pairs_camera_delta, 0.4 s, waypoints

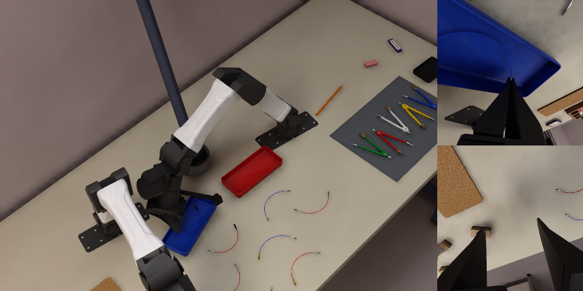R -119 367 1441, 9 58 81, 87 -44 23, 75. L -111 229 1669, -19 81 55, -7 55 -83, 2. Camera 1469, -7 -62 -78

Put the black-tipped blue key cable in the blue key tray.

R: position x=+0 y=+0 z=+0 | L: position x=-4 y=+12 z=+5 rotation rx=-2.4 ry=-1.5 rz=+1.2 grip=-2
